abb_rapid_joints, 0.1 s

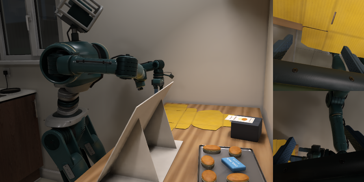R joints 88 11 -104 103 -12 13 -8, 303 217 216, -28 93 -25, -26 17 95, 110. L joints 36 60 -33 107 71 -101 22, 421 344 80, 0 -5 -100, -17 -98 5, 110. Torso joints 437. Base. Camera 576 -1194 431, -19 96 -20, 98 19 -4
T_ROB_R: MoveAbsJ [88.0,10.9,-103.5,103.4,-11.9,13.0,-8.1], vmax, fine, tool0;
T_ROB_R: g_MoveTo 110.0;
T_ROB_L: MoveAbsJ [36.1,60.2,-33.3,106.6,71.3,-100.9,22.4], vmax, fine, tool0;
T_ROB_L: g_MoveTo 110.0;
Set_torso [437.2];
Set_base [0.0,0.0,0.0];

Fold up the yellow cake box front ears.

T_ROB_R: MoveAbsJ [88.5,10.5,-104.1,103.3,3.3,-1.0,9.1], vmax, fine, tool0;
T_ROB_L: MoveAbsJ [36.1,60.2,-33.2,106.6,71.4,-101.0,22.4], vmax, fine, tool0;
